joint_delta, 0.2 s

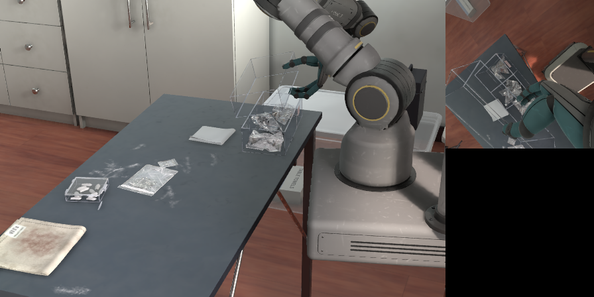R joints 20 52 -78 119 90 86 48, 243 -374 154, 96 -8 -27, -27 0 -96, 48, tips 12 9 104, 17 69 105, 4 70 105. Torso joints 513. Base. Camera 138 1190 754, 15 -88 -45, -99 -16 -3

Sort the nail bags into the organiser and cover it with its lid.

R547504554535573493429485t502531492i500479496m500488497 B500500500
